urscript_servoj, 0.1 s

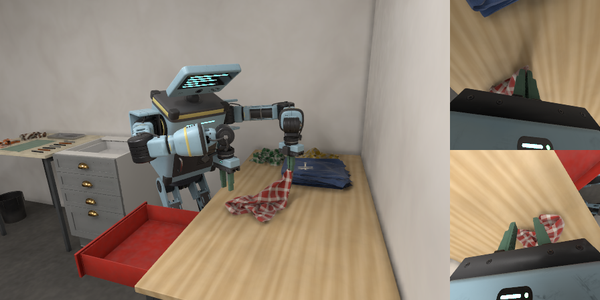R joints 112 29 -82 89 89 -96 -31, 539 -136 998, 0 1 -100, -100 -1 0, 34. L joints 117 44 -95 94 93 -87 -40, 537 245 970, 1 0 -100, 100 1 1, 3. Torso joints 439. Base. Camera 1352 -737 1448, -77 57 -29, 60 80 -5
servoj([1.9462, 0.5043, -1.4388, 1.5510, 1.5481, -1.6833, -0.5331]) # right
rq_move(176) # right
servoj([2.0480, 0.7654, -1.6656, 1.6417, 1.6155, -1.5164, -0.6916]) # left
rq_move(249) # left
set_torso([0.439])
set_base([0.000, 0.000, 0.0000])

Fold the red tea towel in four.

servoj([1.9431, 0.4941, -1.4434, 1.5432, 1.5402, -1.6822, -0.5304]) # right
servoj([2.0386, 0.7712, -1.6702, 1.6356, 1.6101, -1.5131, -0.7026]) # left
rq_move(254) # left
